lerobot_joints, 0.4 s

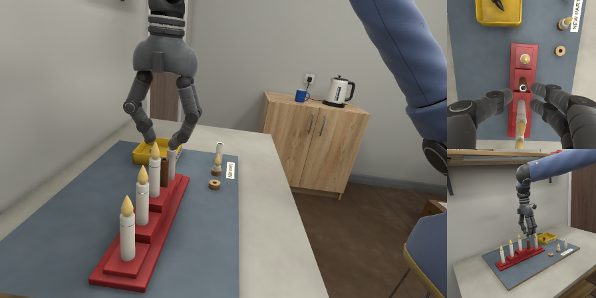R joints 140 12 -133 84 -67 51 -22, 829 -74 1014, -1 0 -100, -100 8 1, 27, tips 0 -26 177, 15 24 178, -15 24 178. Torso joints 404. Camera 738 411 1198, -5 -92 -38, -99 1 12
{"j1.pos": 139.8, "j2.pos": 11.5, "j3.pos": -133.4, "j4.pos": 83.8, "j5.pos": -66.6, "j6.pos": 51.3, "j7.pos": -21.5, "grip.pos": 18, "thumb_x.pos": 0.0, "thumb_y.pos": -25.6, "thumb_z.pos": 176.9, "index_x.pos": 15.2, "index_y.pos": 24.0, "index_z.pos": 177.7, "middle_x.pos": -15.2, "middle_y.pos": 24.4, "middle_z.pos": 178.4, "t1.pos": 403.9}

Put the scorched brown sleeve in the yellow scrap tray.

{"j1.pos": 135.5, "j2.pos": 14.1, "j3.pos": -129.5, "j4.pos": 86.3, "j5.pos": -67.7, "j6.pos": 45.3, "j7.pos": -19.8, "grip.pos": 14, "thumb_x.pos": 0.0, "thumb_y.pos": -22.6, "thumb_z.pos": 176.4, "index_x.pos": 15.2, "index_y.pos": 22.5, "index_z.pos": 178.2, "middle_x.pos": -15.2, "middle_y.pos": 21.4, "middle_z.pos": 177.9, "t1.pos": 403.7}
